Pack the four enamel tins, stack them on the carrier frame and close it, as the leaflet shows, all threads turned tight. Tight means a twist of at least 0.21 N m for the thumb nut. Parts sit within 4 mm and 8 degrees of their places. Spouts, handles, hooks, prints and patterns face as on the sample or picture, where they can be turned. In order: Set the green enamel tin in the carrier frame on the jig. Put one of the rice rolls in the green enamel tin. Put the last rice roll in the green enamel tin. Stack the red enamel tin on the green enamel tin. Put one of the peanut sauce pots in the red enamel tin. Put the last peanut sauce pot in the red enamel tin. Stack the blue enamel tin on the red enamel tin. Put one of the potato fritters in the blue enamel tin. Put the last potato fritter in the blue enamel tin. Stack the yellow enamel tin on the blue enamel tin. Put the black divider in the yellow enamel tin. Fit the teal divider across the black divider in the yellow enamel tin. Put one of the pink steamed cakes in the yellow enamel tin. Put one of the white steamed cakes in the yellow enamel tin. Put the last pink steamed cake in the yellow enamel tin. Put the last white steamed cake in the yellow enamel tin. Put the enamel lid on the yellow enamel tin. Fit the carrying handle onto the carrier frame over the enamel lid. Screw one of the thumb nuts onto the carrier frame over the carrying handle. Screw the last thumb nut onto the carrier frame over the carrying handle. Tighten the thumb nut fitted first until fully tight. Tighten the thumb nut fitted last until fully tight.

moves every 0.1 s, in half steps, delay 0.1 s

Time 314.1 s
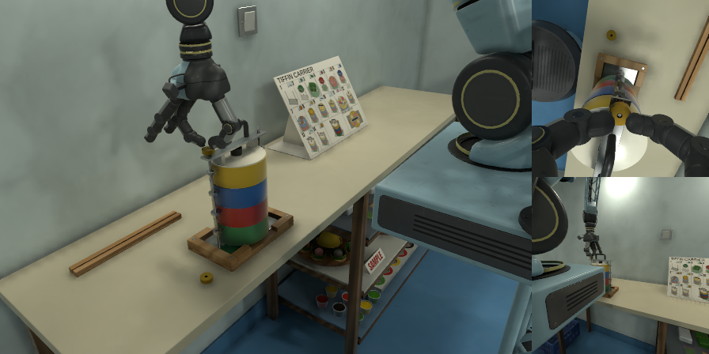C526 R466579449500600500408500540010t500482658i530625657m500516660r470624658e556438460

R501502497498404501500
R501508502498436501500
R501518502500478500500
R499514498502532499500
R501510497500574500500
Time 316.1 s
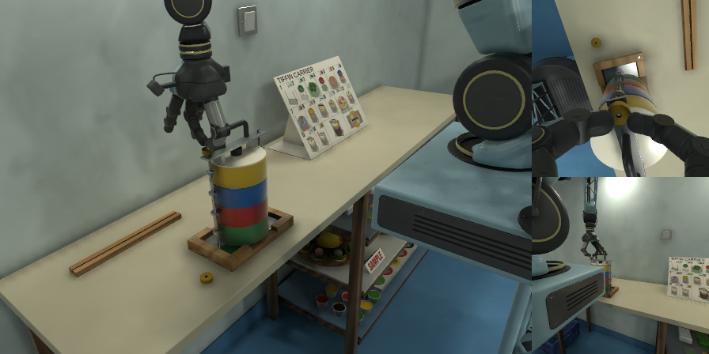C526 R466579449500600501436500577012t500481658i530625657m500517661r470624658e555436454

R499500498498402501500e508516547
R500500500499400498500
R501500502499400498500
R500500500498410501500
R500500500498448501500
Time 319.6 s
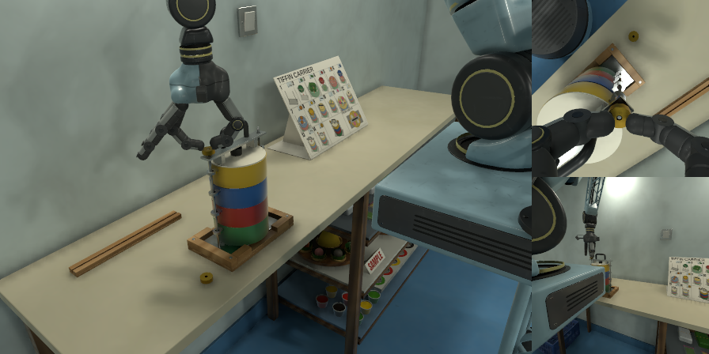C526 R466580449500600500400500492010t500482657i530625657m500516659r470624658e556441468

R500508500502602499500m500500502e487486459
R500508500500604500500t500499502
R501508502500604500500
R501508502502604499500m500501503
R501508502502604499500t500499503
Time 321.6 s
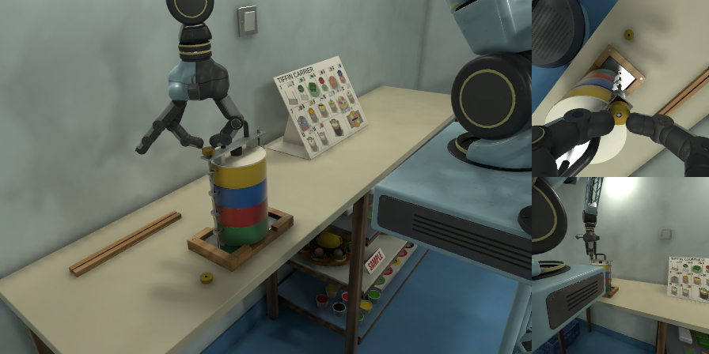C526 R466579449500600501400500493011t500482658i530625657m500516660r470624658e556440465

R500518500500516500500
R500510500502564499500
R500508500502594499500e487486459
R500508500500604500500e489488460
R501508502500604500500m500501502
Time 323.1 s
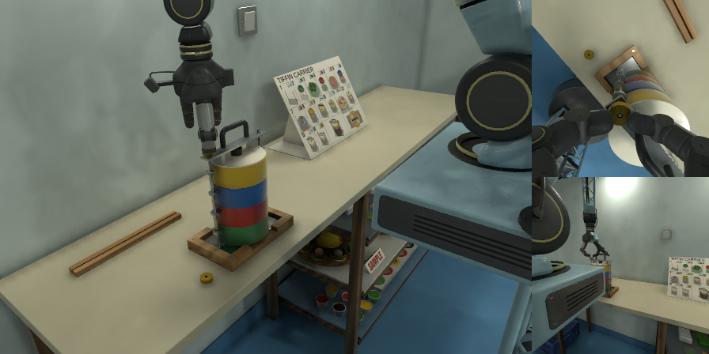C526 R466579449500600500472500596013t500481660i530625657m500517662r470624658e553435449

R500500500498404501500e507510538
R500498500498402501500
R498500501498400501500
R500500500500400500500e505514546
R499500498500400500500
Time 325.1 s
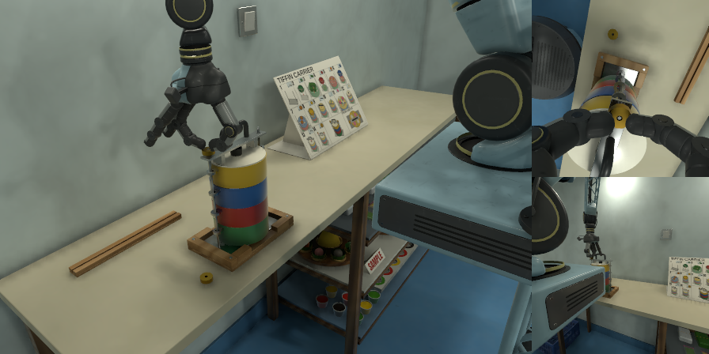C526 R466580449500600500415500552011t500482657i530625657m500516658r470624658e554438459

R501508502502604499500e489490462
R501508502502602499500e490494464
R503510501502598499500t500500502m500501503e491494466
R502504499502574499500t500500503e494494475
R500494500502536499500m500502504
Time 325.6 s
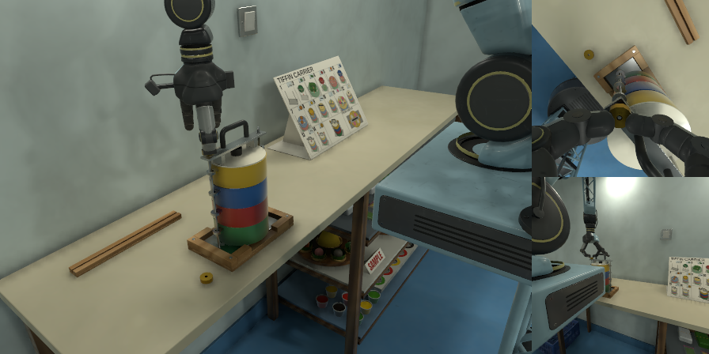C526 R466580449500600500486500599010t500482657i530625657m500516659r470624658e553435449

R500492500500486500500m500502503
R501494502500440500500
R500498500500412500500t500500499m500500499
R498500501498404501500t500500498m500499498
R500500500498402501500e507510538
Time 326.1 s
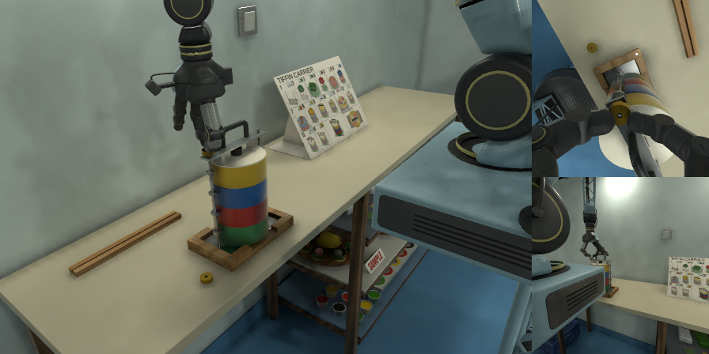C526 R466579449500600500452500588012t500482659i530625657m500517662r470624658e554435450

R500500500498402501500
R500500500500400500500
R499500498500400500500e506516545
R499500498500400500500
R501502502497412499500
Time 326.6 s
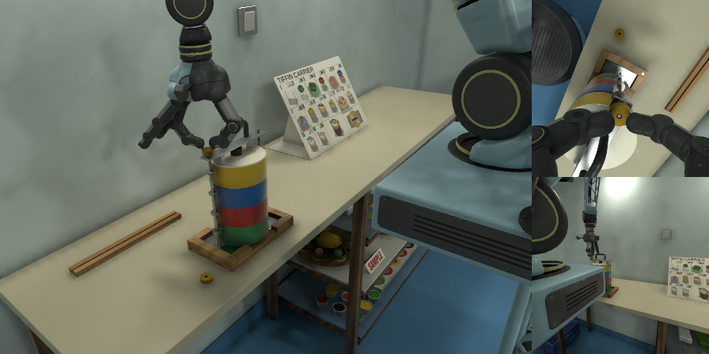C526 R466579448500600501401500517011t500482658i530625657m500516660r470624658e555438460

R500510500497448499500
R500518500500494500500
R500514500502546499500
R503510501502584499500
R503510501500602500500e489486460
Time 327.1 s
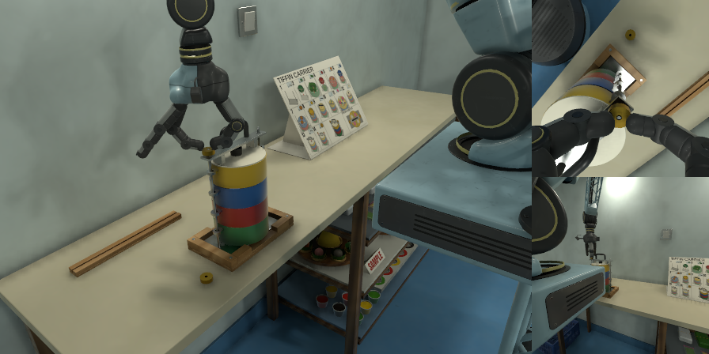C526 R466580449500600500400500505011t500482657i530625657m500516659r470624658e555440464

R503508501500604500500t500500502e490488461
R503508501500604500500e489490462
R502508499502602499500m500501502e490492461
R502508499502600499500m500501503
R500508500502598499500t500499503
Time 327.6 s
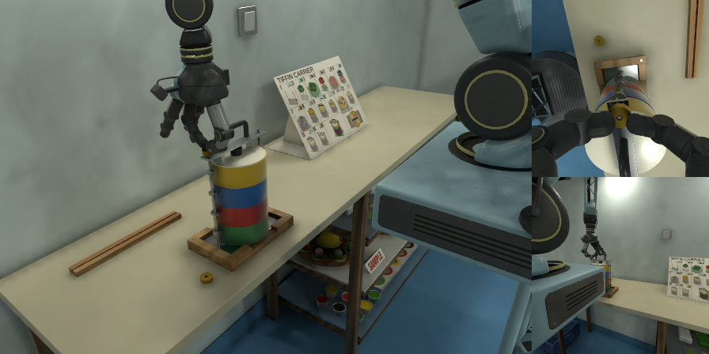C526 R466580449500600500442500582010t500483657i530625657m500516659r470624658e553436454

R500508500502596499500
R500502500500568500500t500498503m500501503
R500494500
R500492500500478500500m500501503
R500494500500434500500
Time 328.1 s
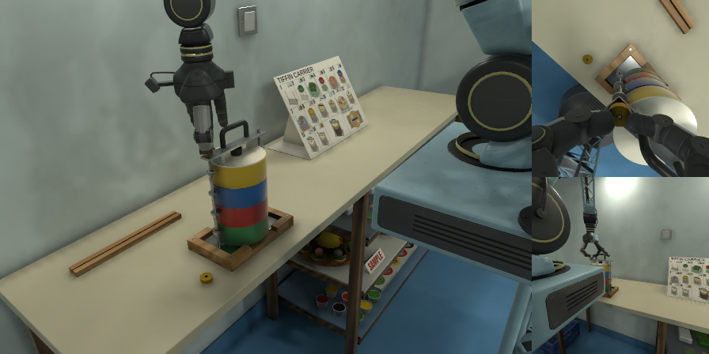C526 R466579449500600500492500600012t500482659i530625657m500516661r470624658e553435447

R500498500500410500500t500500499m500499499e506506534
R500500500500404500500m500499498
R500500500498402501500t500501498
R499500498498402501500
R500500500498400501500
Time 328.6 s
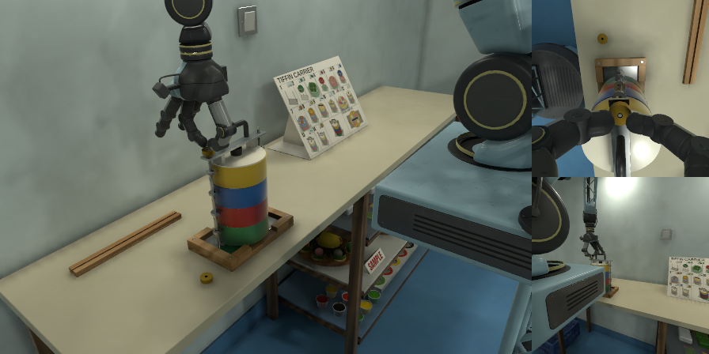C526 R466579449500600500422500563011t500482658i530625657m500516661r470624658e554436453

R500500500500400500500e506516545
R500500500500400500500
R500504500499418498500
R500514500499456498500
R500518500500506500500
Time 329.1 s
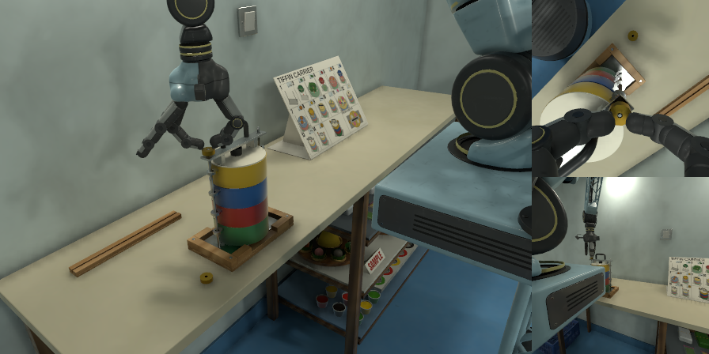C526 R466579449500600500401500487010t500482658i530625657m500516661r470624658e556439464

R500512500500556500500
R501510502500588500500
R501510502500602500500e489488460
R503508501502604499500t500499502e489490462
R503508501502604499500e489490462
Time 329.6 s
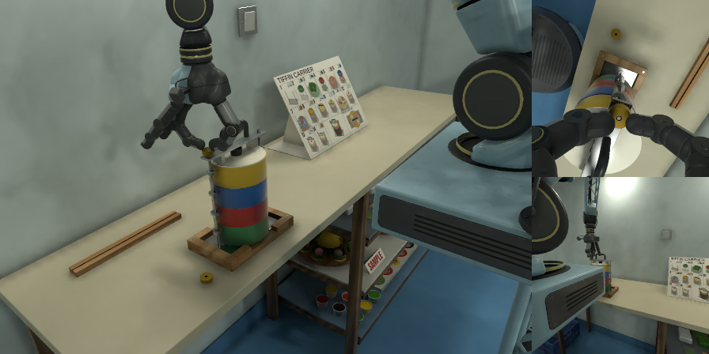C526 R466580449500600500410500544010t500482657i530625657m500516659r470624658e554438458

R503508501502602499500m500501503e489492462
R503508501500600500500
R503510501500600500500t500499503
R503508501502594499500m500502503
R502500499502560499500
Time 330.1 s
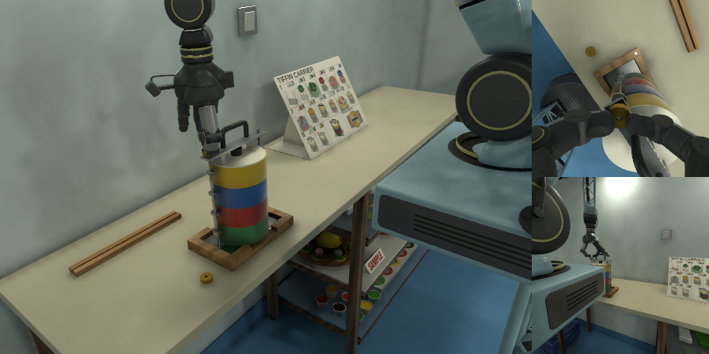C526 R466580449500600500477500597010t500482657i530625657m500515659r470624658e552435449

R500492500502518499500t500498503m500502503
R501492502500468500500m500502503
R500496500500428500500t500499501m500501501
R500500500498408501500t500500499m500499499e507508535
R500500500498404501500m500499498
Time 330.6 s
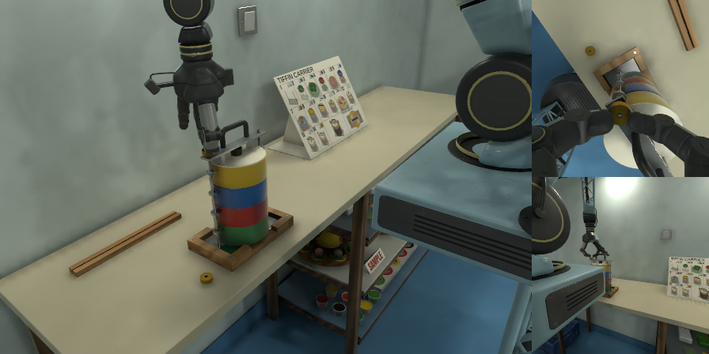C526 R466579449500600500461500592013t500481660i530625657m500518662r470624658e553435447

R501498502498402501500t500501498m500499498
R499500498500400500500
R499500498500400500500t500500499e503514543
R500500500499400498500
R501500502497400499500
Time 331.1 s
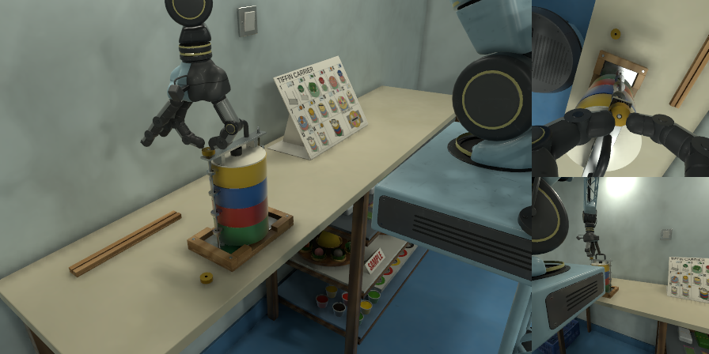C526 R466579449500600501404500528011t500482658i530625657m500516660r470624658e555437457

R499500498498426501500
R499500498498464501500
hold
hold
R500502500
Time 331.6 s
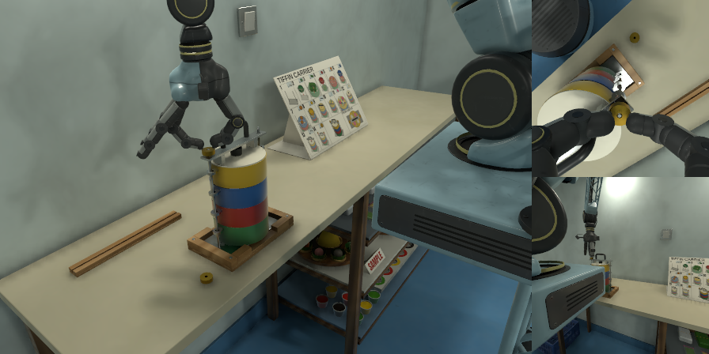C526 R466579449500600500401500485011t500482658i530625657m500516660r470624658e556439464

R500510500
R500518500502508499500
R501514502502540499500
R501510502500576500500e491492470
R501510502500598500500e491490466
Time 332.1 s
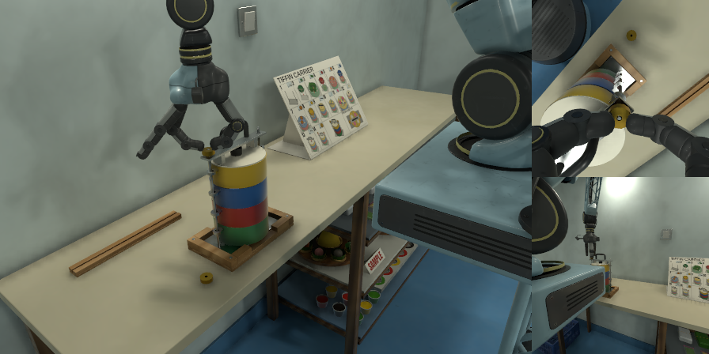C526 R466580449500600500400500503011t500482657i530625657m500516659r470624658e554439462

R501508502502604499500t500500502e489490462
R501508502502602499500m500500502
R501508502502600499500m500501503
R501508502500598500500t500499503
R503510501502598499500m500501503
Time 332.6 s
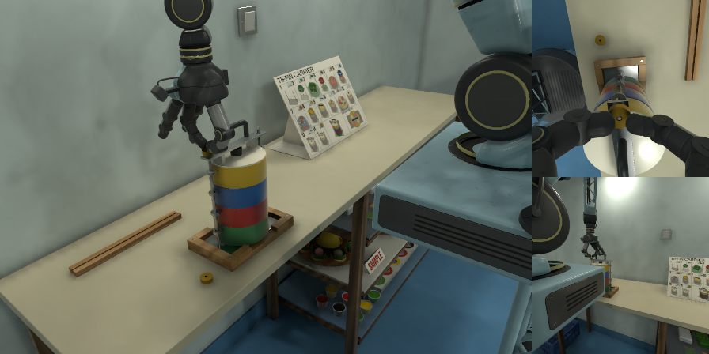C526 R466580449500600500440500580010t500482657i530625657m500516659r470624658e553436453

R503510501502598499500
R503504501502574499500t500499503m500501504
R503496501500536500500
R500492500500486500500e507500508
R500496500500440500500m500502502e506504522
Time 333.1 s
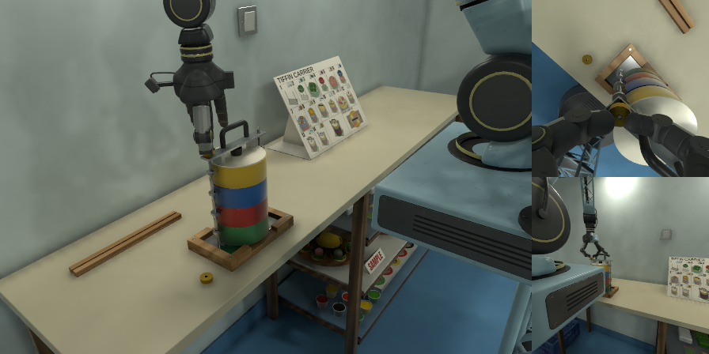C526 R466580449500600500493500600011t500482659i530625657m500515662r470624658e552434445

R498498501500412500500t500500499m500501500
R500500500500404500500m500500498
R499500498498404501500t500501498
R502500499497402499500t500500499e506510541
R500500500499400498500m500500499
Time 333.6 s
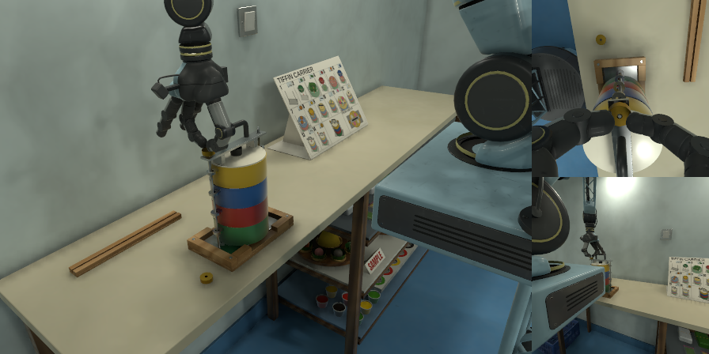C526 R466579449500600500425500566011t500482658i530625657m500516661r470624658e554435451

R500500500500400500500
R499500498498400501500
R502502499498412501500e506516545
R501512502498448501500
R500518500500494500500
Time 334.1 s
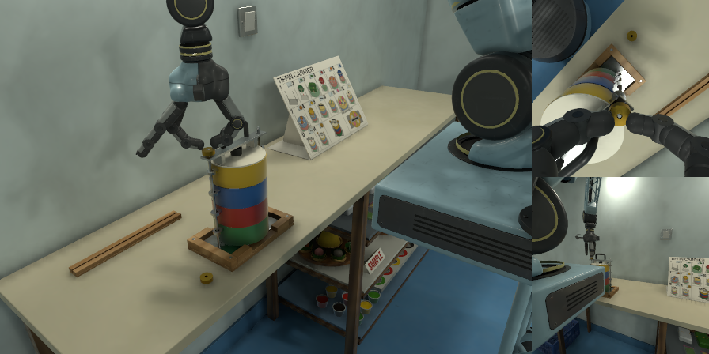C526 R466580449500600500401500488011t500482658i530625657m500516660r470624658e555439462

R499512498500546500500
R500510500502584499500
R500510500502602499500
R500508500500604500500
R500508500500604500500m500501502e490494469
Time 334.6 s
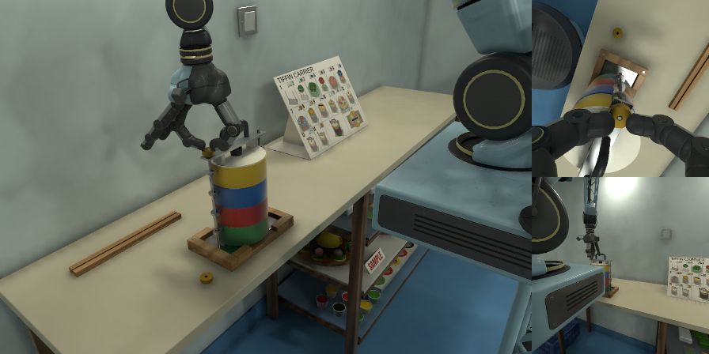C526 R466581449500600501409500541010t500482657i530625657m500516658r470624658e554437457

R501508502500602500500t500500503m500501503
R501508502502600499500
R500508500502600499500
R500510500502598499500t500499503m500502503
R501502502500568500500
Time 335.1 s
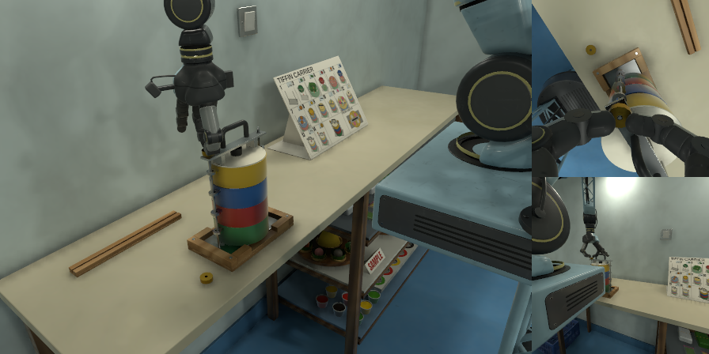C526 R466580449500600500473500596010t500483657i530625657m500516659r470624658e552435448

R501494502
R500492500500476500500t500498502
R500496500500434500500e505504523
R498498501500410500500t500500499m500499499
R498500501500404500500
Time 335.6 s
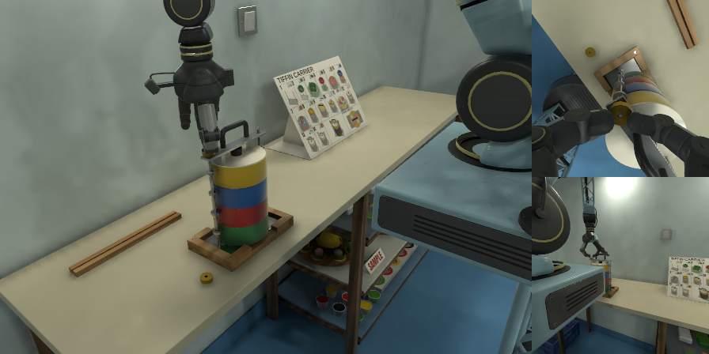C526 R466579449500600500464500593013t500481660i530625657m500517662r470624658e553434446

R499498498498402501500m500499498
R501500497498404501500t500500499
R501500502500404500500e506512541
R500500500500402500500
R499500498497402499500
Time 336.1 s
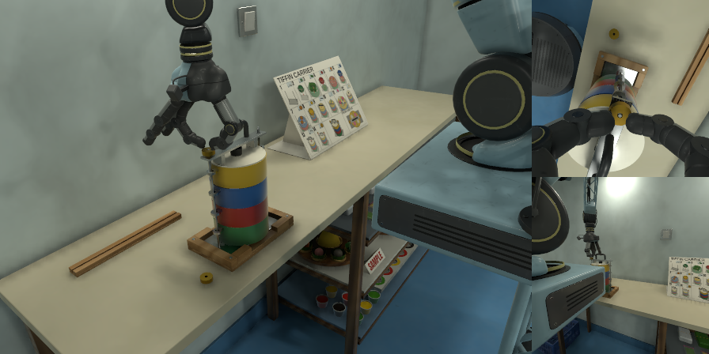C526 R466579449500600500409500541011t500482658i530625657m500516660r470624658e555436455

R500504500497416499500
R500514500500452500500
R500518500500500500500
R500512500500552500500
R500510500500586500500
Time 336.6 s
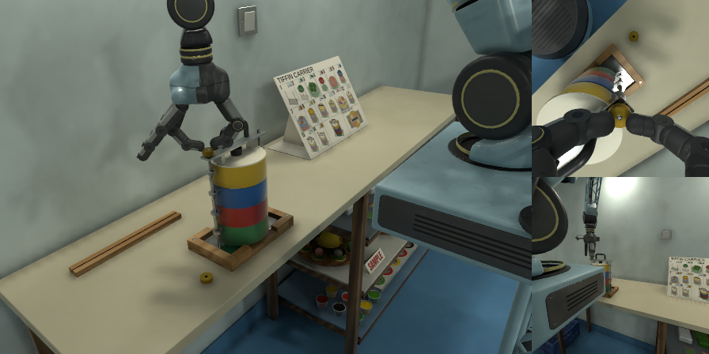C526 R466581449500600500400500492010t500482657i530625657m500516659r470624658e555439462

R500508500502602499500m500501502e489490462
R500508500502604499500
R500508500500602500500t500500502m500501503
R502508499500600500500
R500508500502600499500t500499503
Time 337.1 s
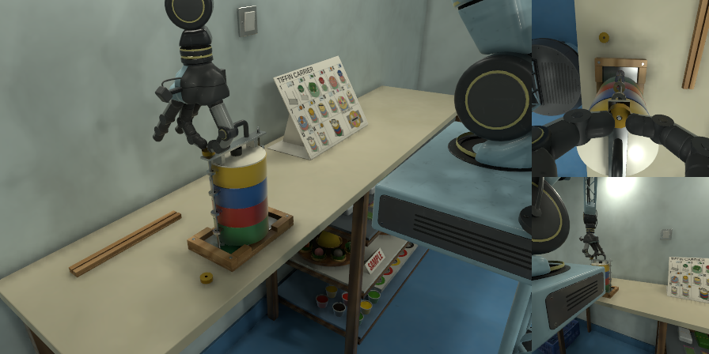C526 R466581449500600500430500571010t500482657i530625657m500516659r470624658e553436453

R500510500502600499500m500501503
R500508500502596499500
R500502500502566499500m500502504e498496485
R500494500500524500500t500499503
R500492500500472500500
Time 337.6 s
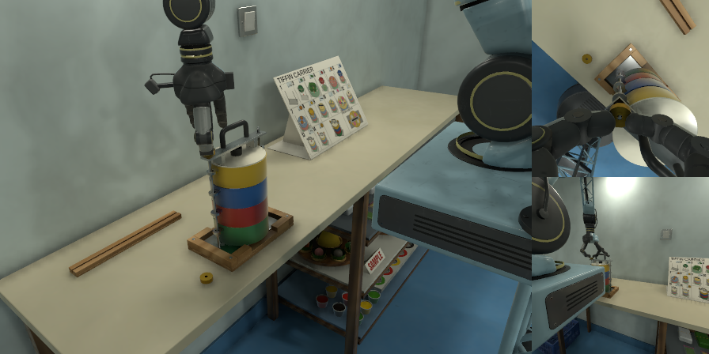C526 R466580449500600500494500600010t500482658i530625657m500515660r470624658e552434445

R500496500500430500500t500499501
R498498501500408500500t500500499m500500499
R499500503498404501500t500501498m500499498
R500500500498404501500
R502500499500404500500m500499498e507510538
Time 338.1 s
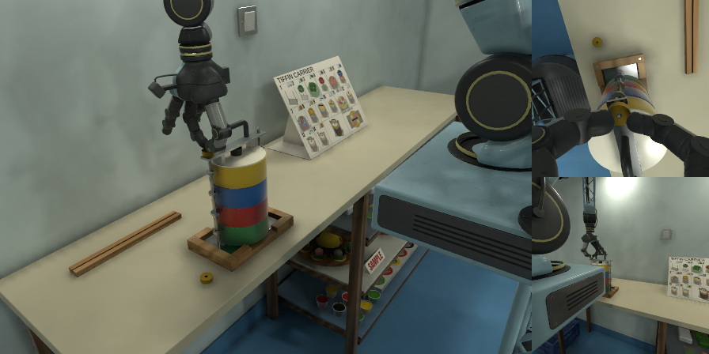C526 R466579449500600500433500575011t500482659i530625657m500516661r470624658e553435449

R499500498500404500500m500500499
R500500500497402499500
R500500500497400499500
R500500500500418500500
R500500500500456500500
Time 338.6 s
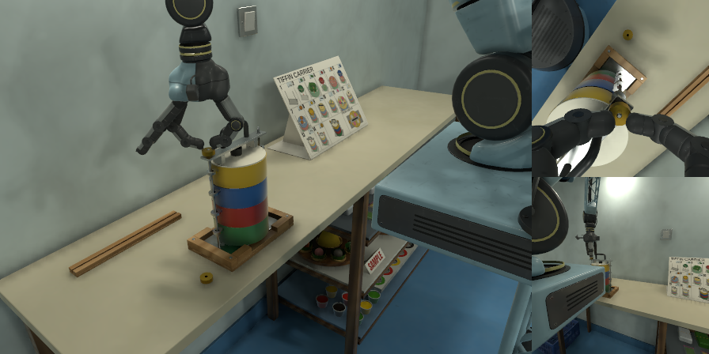C526 R466579449500600500400500496010t500482658i530625657m500516660r470624658e555438459

hold
hold
hold
R502510499
R500518500500506500500
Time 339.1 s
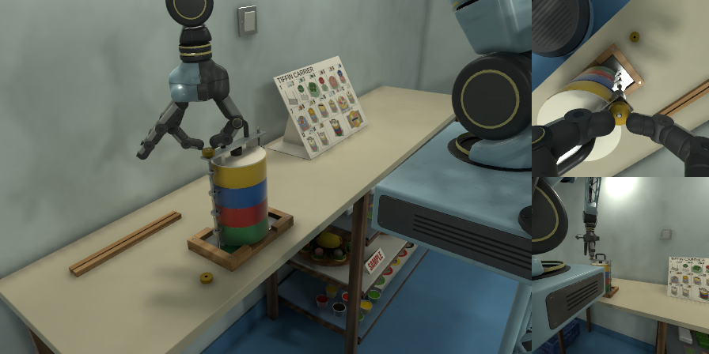C526 R466579449500600500401500485010t500482658i530625657m500516660r470624658e555438461

R500516500500540500500
R501510502500578500500t500499501
R501510502502598499500e491492466
R501508502502602499500m500500502e489492467
R501508502500602500500t500499502e489492467
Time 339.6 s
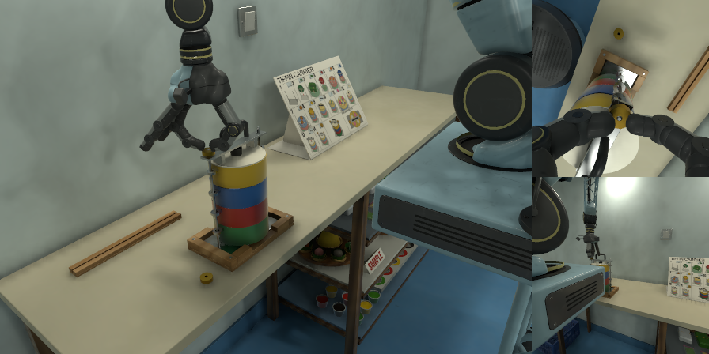C526 R466581449500600500407500538010t500482656i530625657m500516658r470624658e553437456

R501508502500600500500m500501503e490492464
R503508501502600499500t500499503e489494467
R503508501502598499500e490496469
R503510501502598499500m500501503e490496471
R503504501502574499500
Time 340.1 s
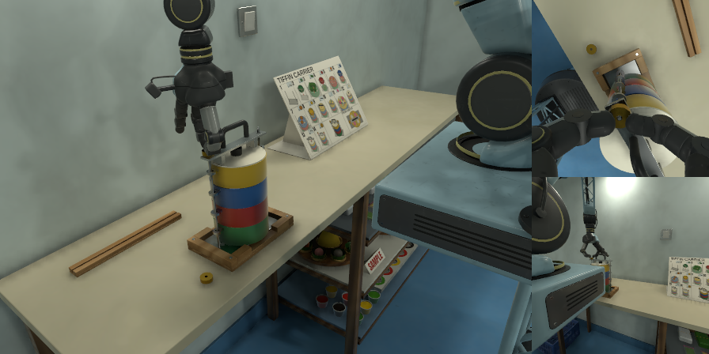C526 R466581449500600500470500595010t500482657i530625657m500516659r470624658e552435447

R503496501502538499500t500498503
R500492500500486500500m500502503
R500494500500440500500
R498498501500412500500t500500499m500500499
R500500500498404501500
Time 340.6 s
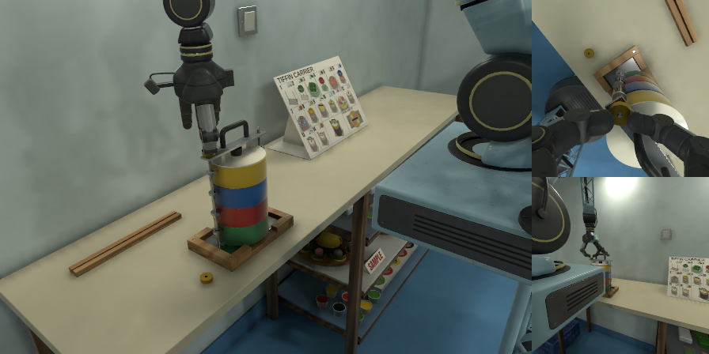C526 R466579449500600501468500595013t500481660i530625657m500517662r470624658e552434445

R500500500498402501500m500499498
R501500502498404501500e507510538
R498500501500404500500t500500499
R500500500499402498500
R501500497499400498500
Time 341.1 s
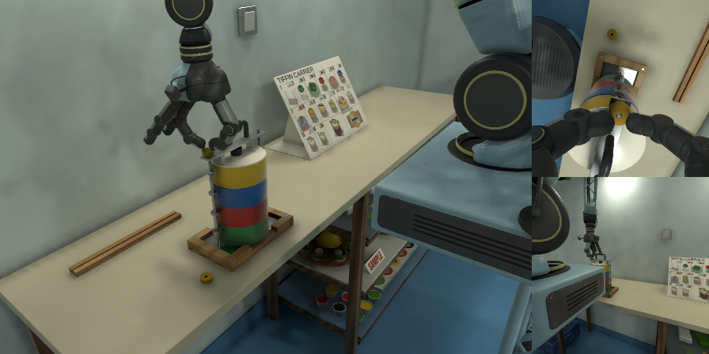C526 R466579449500600500407500536011t500482658i530625657m500516660r470624658e554436453

R499502498498410501500e505514544
R500510500498444501500
R501516502500490500500
R500514500500542500500
R502510499500582500500t500500501
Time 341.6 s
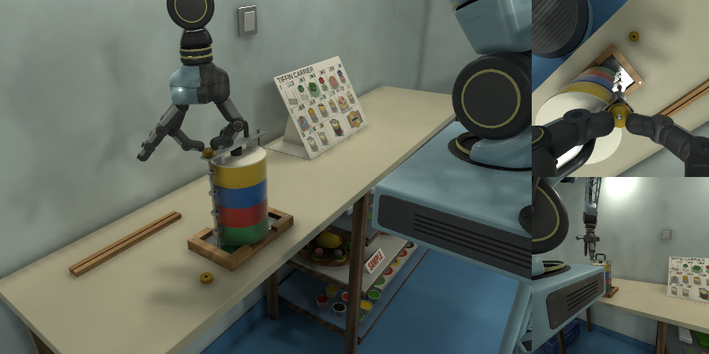C526 R466581449500600500401500490010t500482657i530625657m500515659r470624658e554439461

R501508502502600499500m500501502
R500508500502604499500t500500502
R500508500502604499500e490494469
R503508501500602500500m500502503
R503508501500600500500t500499503
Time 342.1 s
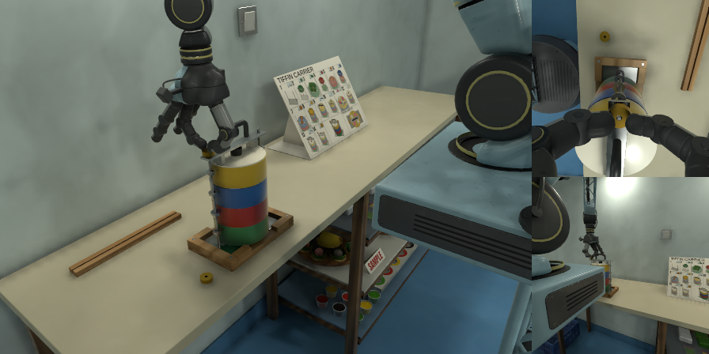C526 R466581449500600500428500569010t500482657i530625657m500515659r470624658e552436451

R502510499502600499500
R500508500502598499500m500502503
R501502502502572499500t500498503
R500494500t500498503m500502503
R500492500500482500500t500498503m500502503
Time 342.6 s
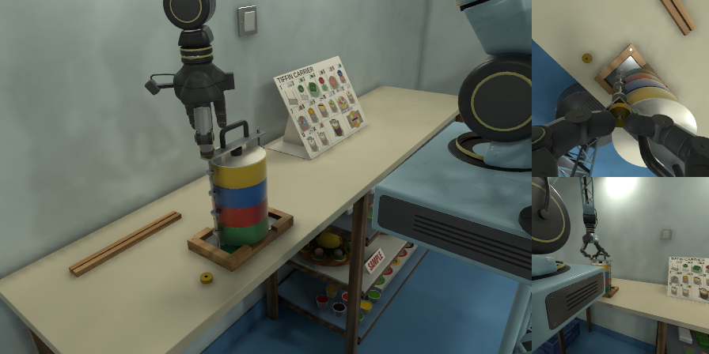C526 R466580449500600500493500600010t500482658i530625657m500516660r470624658e551434444

R500494500498438501500
R500498500498412501500t500500499m500499499e507504531
R498500501500404500500t500501498
R498500501500402500500
R499500498498402501500m500499499
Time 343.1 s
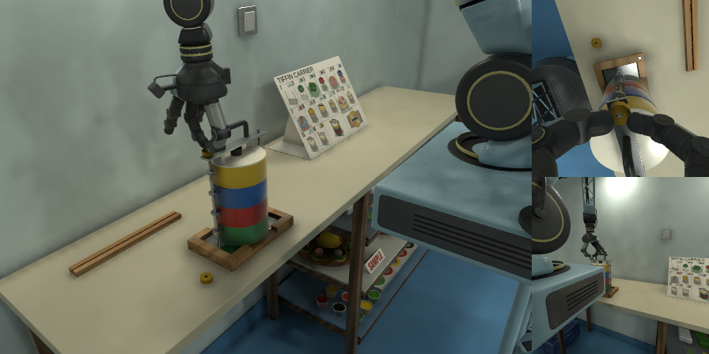C526 R466579449500600500436500577012t500482659i530625657m500517661r470624658e553435448

R502500499498404501500
R501500502499404498500e506512541
R500500500499402498500
R498500501498412501500
R502500499498448501500
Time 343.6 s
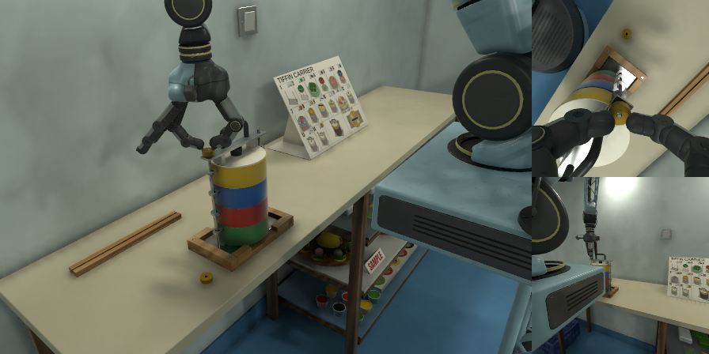C526 R466579449500600500400500500011t500482658i530625657m500516660r470624658e554437457

R502500499500482500500
hold
hold
R501480497500502500500t500497500m500502500
R499464494500504500500t500494500m500506500
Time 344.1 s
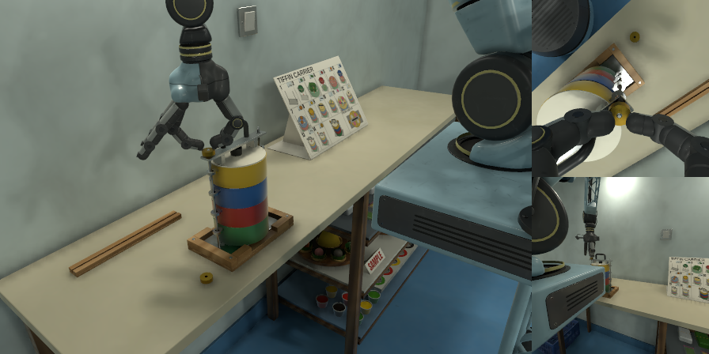C526 R466579449500600500401500485011t500482658i530625657m500516660r470624658e555438459

R496460479500508500500t500491500m500509500
R494476466500510500500t500489500m500511500
R488500449500514500500
R487524436500520500500t500494500
R484550428500524500500
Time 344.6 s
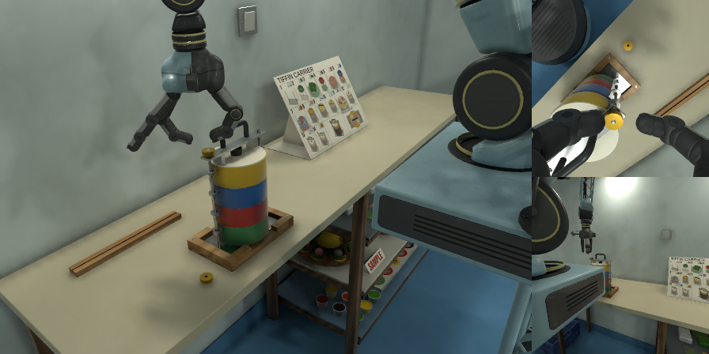C526 R464574440500600500400500494033t500471658i530625657m500528661r470624658e556435454

R484566428500526500500
R489574439500526500500e434528496
R492574453500520500500
R496580474498512501500
R497590488499506503500
